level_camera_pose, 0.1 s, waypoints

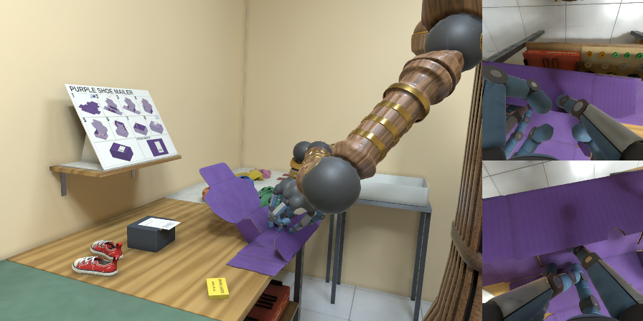R 167 441 1293, -25 97 -3, -95 -25 -16, 0, tips 0 29 160, 31 6 190, -1 37 190, -32 4 190. L 186 412 1141, -19 95 24, 35 30 -89, 11, tips 0 -3 177, 34 0 132, 0 -34 132, -34 0 132. Base. Camera 471, 1 16 99, 100 -3 0
R542610573475597497405475484000t500500500i500500500m500500500r500500500 L547603535481595524535530411011t500500500i500500500m500500500r500500500 B500500500

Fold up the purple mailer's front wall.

R542614573476597496404476483000t500501499i510487501m500498500r497497501 L548602534481595524535530411016t500505503m500499500
